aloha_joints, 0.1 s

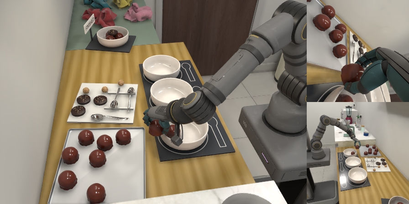R joints -16 22 5 104 119 -59 -85, 518 27 100, -3 -29 -96, 74 -65 18, 41, tips 13 12 104, 18 66 105, 3 65 106. Torso joints 488. Base. Camera 625 615 697, -13 -76 -64, -99 16 0
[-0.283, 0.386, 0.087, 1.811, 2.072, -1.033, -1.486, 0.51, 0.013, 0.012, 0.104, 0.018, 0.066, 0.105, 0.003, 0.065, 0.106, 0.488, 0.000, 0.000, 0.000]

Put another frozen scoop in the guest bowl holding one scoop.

[-0.261, 0.190, 0.073, 2.083, 2.071, -1.015, -1.405, 0.33, 0.013, 0.018, 0.104, 0.018, 0.062, 0.105, 0.003, 0.062, 0.105, 0.488, 0.000, 0.000, 0.000]
